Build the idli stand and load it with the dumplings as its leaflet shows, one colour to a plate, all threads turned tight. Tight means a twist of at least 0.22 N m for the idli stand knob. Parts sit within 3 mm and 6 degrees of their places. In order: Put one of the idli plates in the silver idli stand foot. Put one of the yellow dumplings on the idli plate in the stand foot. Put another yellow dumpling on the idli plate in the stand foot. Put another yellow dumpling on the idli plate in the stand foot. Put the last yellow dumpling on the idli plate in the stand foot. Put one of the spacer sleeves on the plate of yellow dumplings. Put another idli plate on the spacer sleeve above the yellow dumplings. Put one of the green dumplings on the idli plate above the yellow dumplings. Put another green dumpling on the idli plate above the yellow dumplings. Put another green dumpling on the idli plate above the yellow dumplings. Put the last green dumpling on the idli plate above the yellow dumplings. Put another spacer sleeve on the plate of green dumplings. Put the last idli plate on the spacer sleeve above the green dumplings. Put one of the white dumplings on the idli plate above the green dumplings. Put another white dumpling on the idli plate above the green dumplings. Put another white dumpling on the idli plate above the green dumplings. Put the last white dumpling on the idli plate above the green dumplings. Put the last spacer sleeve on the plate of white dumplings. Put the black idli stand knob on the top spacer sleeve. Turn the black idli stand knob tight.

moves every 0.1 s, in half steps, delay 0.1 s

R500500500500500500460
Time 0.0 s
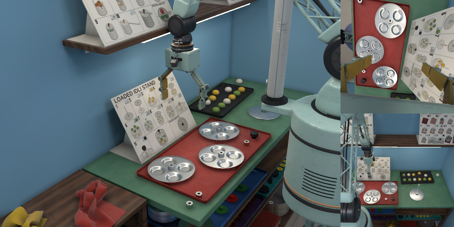C526 R507672627500600500419500559176e539477601

R514502502500496500460
R535502503500488500460
R558504509500480500460
R578504517500472500460
R585506527500468500460
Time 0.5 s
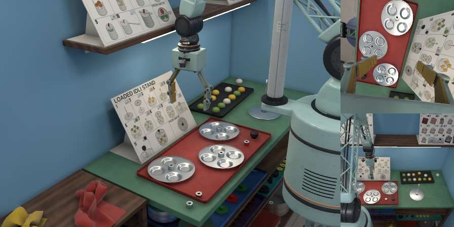C526 R515673628500600500413500550140e542476603

R584506534500466500460
R576506540499466498460
R569506548501466497460
R565504553501464497462
R558504558501464497500
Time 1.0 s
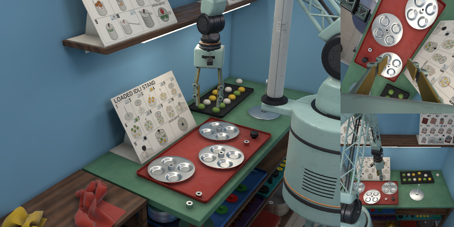C526 R536674639499600500402499520068e555475615

R556504562501466497500
R554504562501468497500
R546504555503472496500
R535502543503478496500
R522502527503486496500
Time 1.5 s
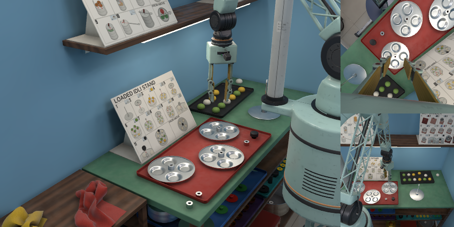C526 R549675654499600499401499490052e567477626

R512500514502492499500
R503500505
hold
R500500500
hold
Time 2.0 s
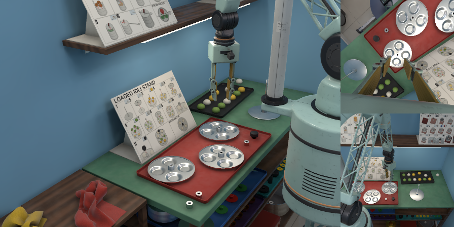C526 R552675656499600500401499485052e570477629

hold
R500500500
R501500502
R504500503 B500500501
B500500502
R505500502500502500500 B500500503
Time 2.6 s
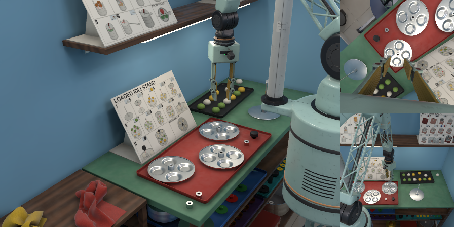C526 R552675657499600500401499484052e570477629

R506500504 B500500504
R509500504502502499500 B500500504
R507500505 B500500504
R509500504499502498500 B500500505
R512500505 B500500506
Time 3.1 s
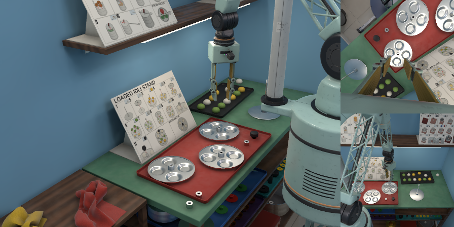C526 R552675657500600501401500484052e569477628

R513500507500504500500 B500500506
R513500507 B500500507
R513500507500502500500 B500500508
R515500508500504500500 B501500508
R518500509 B501500508
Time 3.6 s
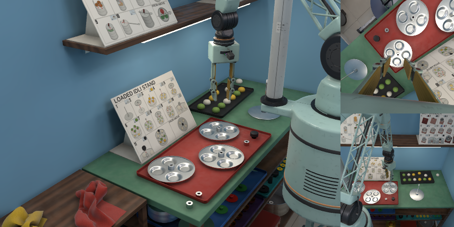C526 R552675657500600500401500485052e569477628

R519500511500504500500 B500500509
R516500510500504500500 B500500510
R518500509500504500500 B500500511
R521500512500504500500 B500500511
R523500511500504500500 B500500512
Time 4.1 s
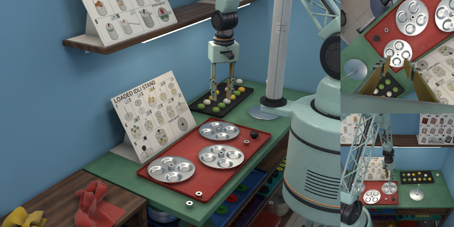C526 R552675657500600500401500485052e569477629

R521500512500506500500 B500500512
R524500512502506499500 B501500513
R525500514501506497500 B501500513
R527500513499506498500 B500500514
R527500513500506500500 B500500515
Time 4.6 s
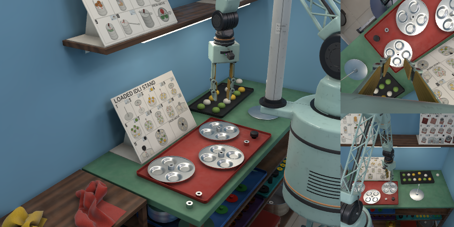C526 R552675657500600500401500485052e569477629

R527500513500506500500 B500500515
R530500514500506500500 B501500515
R530500516500506500500 B500500516
R530500516500506500500 B500500517
R530500516502506499500 B500500517
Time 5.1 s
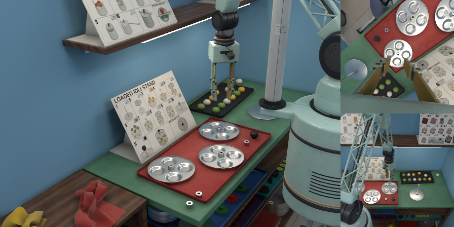C526 R552675657500600500401499485052e569477629

R531500518502506499500 B501500518
R536500518499508498500 B501500518
R534500519499508498500 B501499518
R534500519500508500500 B500500519
R536500518500508500500 B500500520
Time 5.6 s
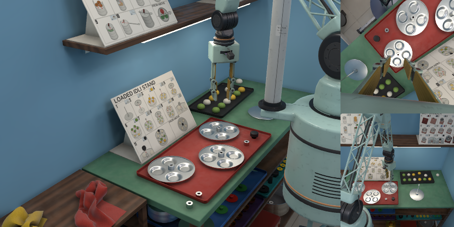C526 R552675657500600500401500485052e569477630

R537502520502508499500 B500500520
R539500519502508499500 B501500520
R537500520500508500500 B501500520
R539500520499508498500 B501500521
R540500522500508500500 B500500521
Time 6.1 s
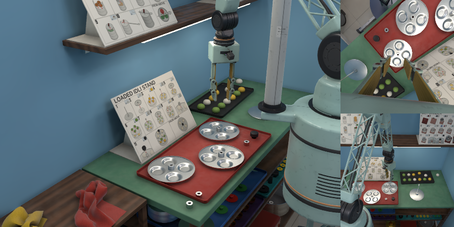C526 R552675657500600500401500485052e569477630

R539500520502508499500 B500499522
R541498520502508499500 B500499522
R540498522500510500500 B501500522
R541500524499510498500 B501500523
R543502523499510498500 B501500523
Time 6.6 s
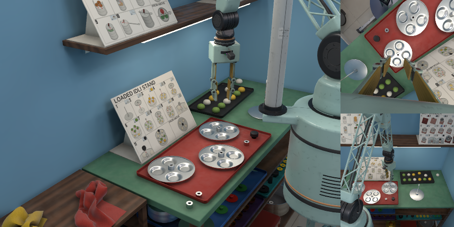C526 R552675657499600500401499485052e569477630

R542500521502508499500 B501500523
R543500523502508499500 B500500524
R545500522500510500500 B500499524
R543500523500510500500 B501499524
R546500524502510499500 B501500524
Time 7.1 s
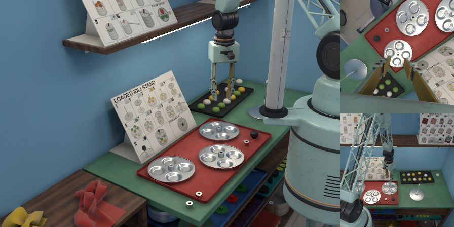C526 R552675656499600500401499485052e569477631

R544500525501510497500 B501500525
R547500521499510498500 B500500525
R547500526500510500500 B500499525
R547500526500510500500 B501500525
R547498523502510499500 B501500526
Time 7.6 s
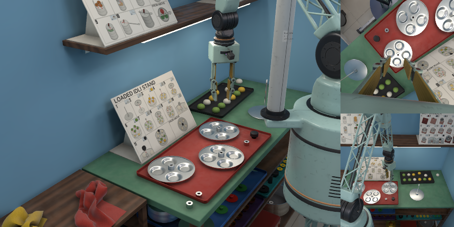C526 R552675657499600500401499485052e568477631

R544502525501510497500 B500499526
R549500522499510498500 B501499526
R548500525500510500500 B501500526
R547502528500510500500 B501500526
R547498523502510499500 B500500525
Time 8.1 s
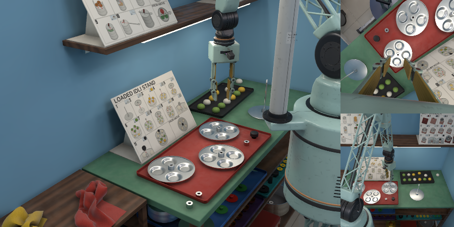C526 R552675657499600499401499485052e568476632

R547500526502512499500 B500499526
R548502525501512497500 B501499526
R550500524499510498500 B501499527
R547500526500510500500 B501500526
R548498525502510499500 B501500526
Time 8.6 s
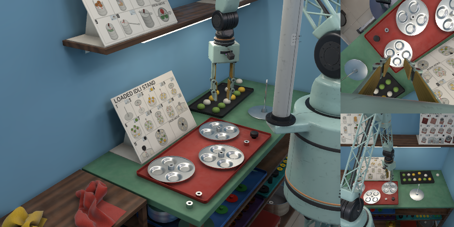C526 R552675657500600500401500485052e568476632

R547500526501510497500 B500499526
R547500523499510498500 B500499526
R548500525500510500500 B501500526
R547502528502510499500 B501500527
R548500525502510499500 B500499526
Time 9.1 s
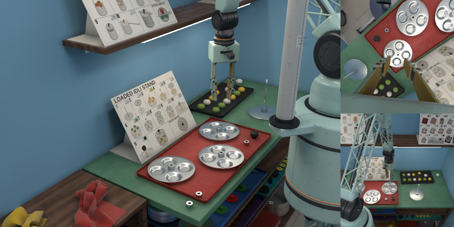C526 R552675657499600500401499485052e567476632

R547498523500512500500 B500499526
R547500526500512500500 B501500526
R547500526499510498500 B501499526
R547500526501510497500 B500499526
R548500525502510499500 B500499525
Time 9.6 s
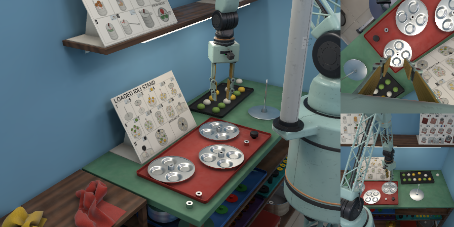C526 R552675657499600499401499485052e567476633

R544502525502510499500 B500500525
R546500524500510500500 B501500525
R546498524500510500500 B501499525
R546500524499510498500 B500499525
R546500524501510497500 B500499525
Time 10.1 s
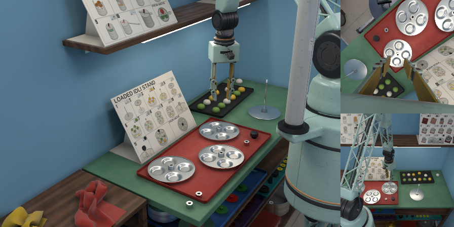C526 R552675657499600500401499485052e567476633

R544500525502510499500 B500500525
R544500525502510499500 B501500524
R543500523500508500500 B500499524
R540500522499508498500 B500499524
R545500522499510498500 B501500523
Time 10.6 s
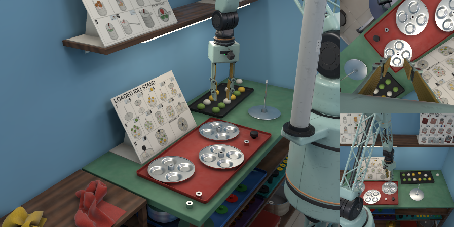C526 R552675657499600500401499485052e567476633

R539500525502510499500 B500499523
R540500522502510499500 B500499523
R541498520502508499500 B501499522
R537502524500508500500 B500500522
R540500522500508500500 B500500522
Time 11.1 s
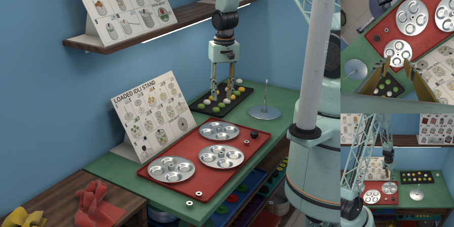C526 R552675657500600500401500485052e567476632

R539498520500508500500 B500500521
R536502522501508497500 B500499521
R539500520501510497500 B500499521
R537500520500508500500 B500499520
R535500520500508500500 B500500520
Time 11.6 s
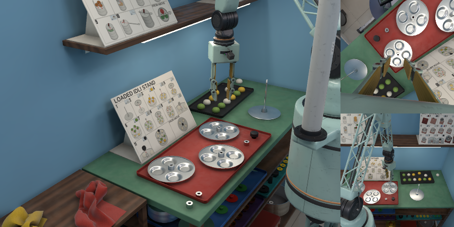C526 R552675657500600500401500485052e566476632

R535500520500508500500 B500500519
R533500517502508499500 B500499519
R534500519502506499500 B500499518
R532500520499506498500 B501499518
R531500518499508498500 B500500518
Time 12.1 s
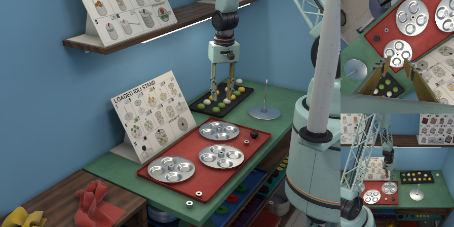C526 R552675657499600500401499485052e567476632

R529502517500508500500 B500500517
R531498513502506499500 B500500516
R529500517502506499500 B500500516
R529500517500506500500 B500499516
R526500516500506500500 B500499515
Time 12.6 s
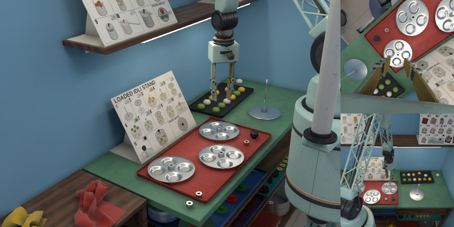C526 R552675656500600500401500485052e566476632

R526500516500506500500 B500500515
R525500514500506500500 B500500514
R524500512501506497500 B500500513
R522500513 B500499513
R520500512500504500500 B500500512
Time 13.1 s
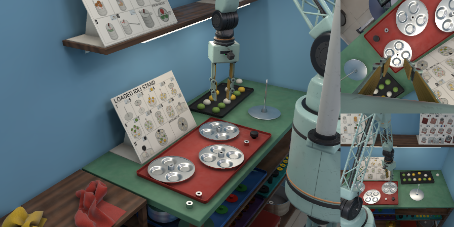C526 R552675657500600500401500485052e566476632

R521500512500506500500 B500500512
R521500512 B500500511
R519500511500504500500 B500499511
R519500511500504500500 B500500510
R516500510500504500500 B500500509
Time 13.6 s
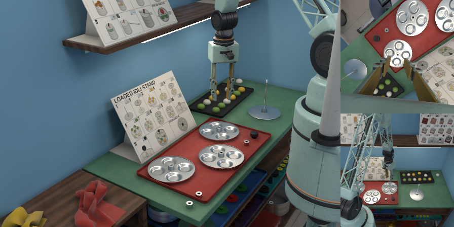C526 R552675657500600500401500485052e566476632

R515500508 B500500509
R515500508502504499500 B500500508
R513500509 B500500508
R511500508500502500500 B500500507
R511500508500502500500 B500500506
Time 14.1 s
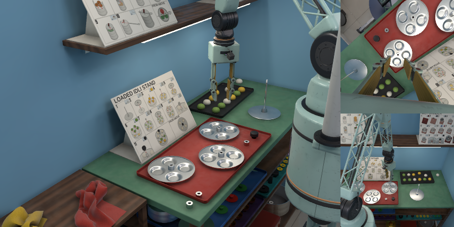C526 R552675656500600500401500485052e566476632

R510500506500502500500 B500499505
R509500504500502500500 B500499505
R509500504500502500500 B500500505
R509500504500502500500 B500500504
B500500503
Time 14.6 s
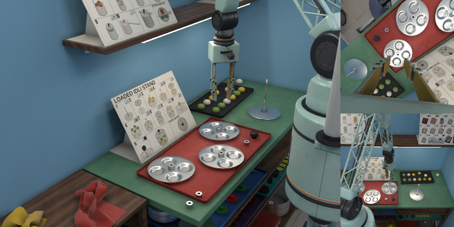C526 R552675657500600500401500484052e566476632

R504500503 B500500503
hold
R503500501
R503500501500502500500 B500500501
hold
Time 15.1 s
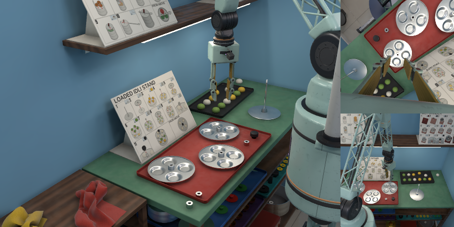C526 R552675656500600500401500484052e566476632

hold
hold
R500496500
R500474500
R498448501
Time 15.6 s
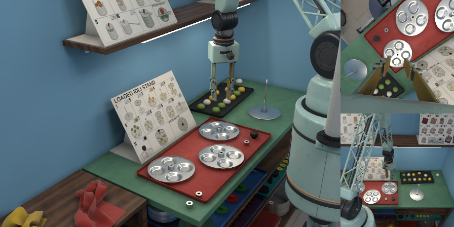C526 R552675656500600500401500485052e566476632

R498418501
R496398502
R496388502
R496386502
R497390504
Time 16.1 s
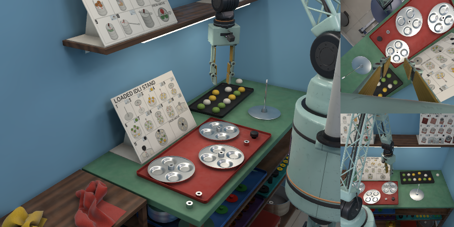C526 R551653657499600501401499485052e575460616

R496394502
R496412502
R496436502
R499464503
R500484500
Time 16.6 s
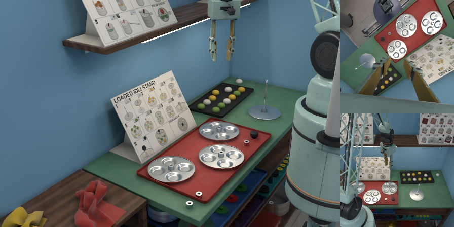C526 R550628657499600501401499485052e586447598

hold
hold
hold
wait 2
R500504500
R500510500e498512501
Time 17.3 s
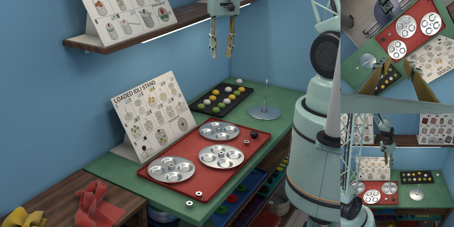C526 R550626657500600500401500485052e586446597

R500520500e499522498
R500526500e501530497
R500532500e499536498
R500540500e498540501
R500548500e496544506
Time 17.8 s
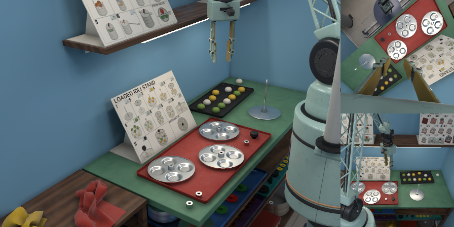C526 R550631657500600500401500485052e586452597

R500550500e496544506
R500548500e497544504
R500544500e498544501
R500542500e500542500
R500538500e501540497
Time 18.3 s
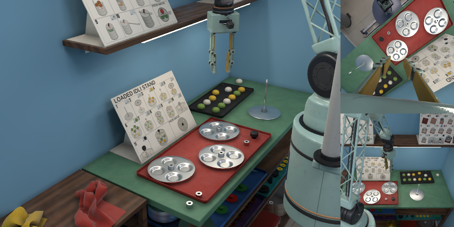C526 R550644657500600500401500485052e585464598

R502540499e499540498
R500542500e498542501
R500542500e498542501
R500538500e499540498
R500538500e501540497
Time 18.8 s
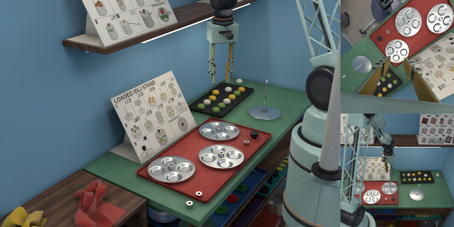C526 R550655657500600500401500485052e585475598

R500542500e500542500
R500542500e498542501
R500540500e500540500
R500540500e499540498
R500540500e499542498
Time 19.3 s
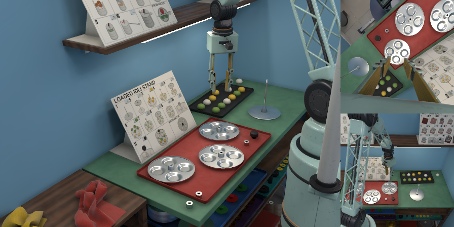C526 R550666657500600500401500485052e585485598

R500542500e500542500
R500540500e500542500
R500540500e499540498
R500540500e500542500
R500540500e499542498
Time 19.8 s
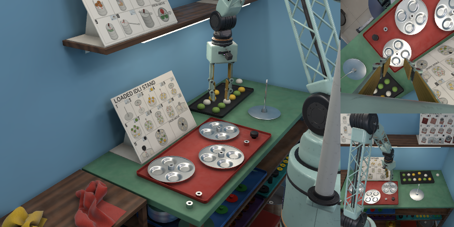C526 R550677657500600500401500485052e585496598

R500540500e499542498
R500540500e499542498
R500544500e498544501
R500542500e500542500
R500540500e500542500
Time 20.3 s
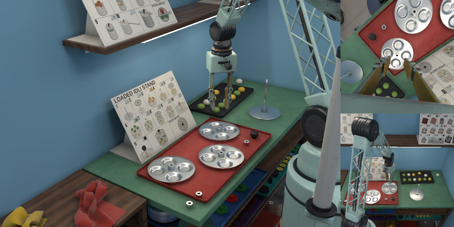C526 R550688657500600500401500485052e585508598

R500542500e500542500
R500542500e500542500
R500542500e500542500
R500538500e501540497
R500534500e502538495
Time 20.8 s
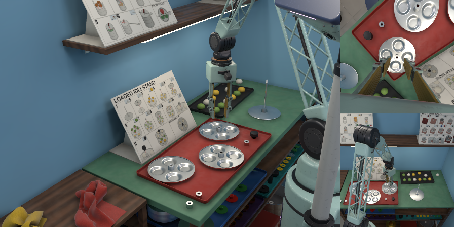C526 R550699657500600500401500485052e585519598

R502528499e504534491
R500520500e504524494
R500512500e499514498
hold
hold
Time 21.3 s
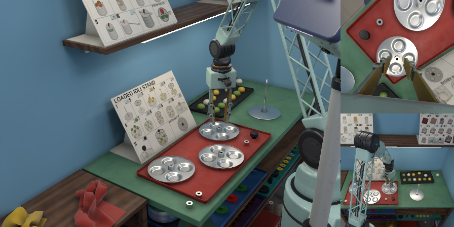C526 R550705657500600500401500485052e586526597

hold
hold
R494514492
R489528483499500498500
R491540487
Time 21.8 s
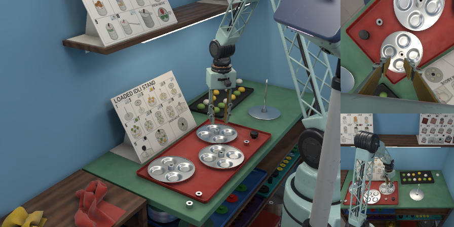C526 R550706657499600500401500485052e586526597

R497542495
R500530500
R500514500
hold
R500502500
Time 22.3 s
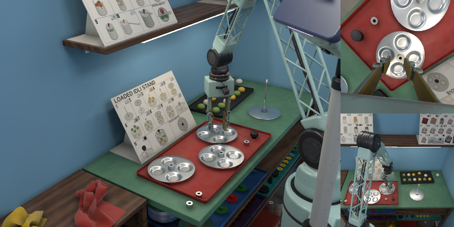C526 R549715655501600499401501485052e581530602

hold
hold
R498478496
R496458493
R493456481
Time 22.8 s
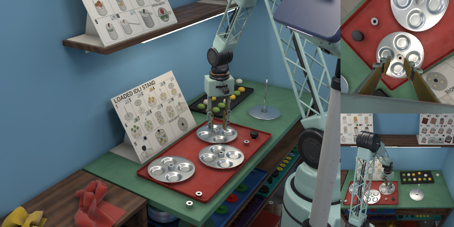C526 R548712655500600500401500485052e582529601

R488474477500500500500
R491490482
R497500495
hold
hold
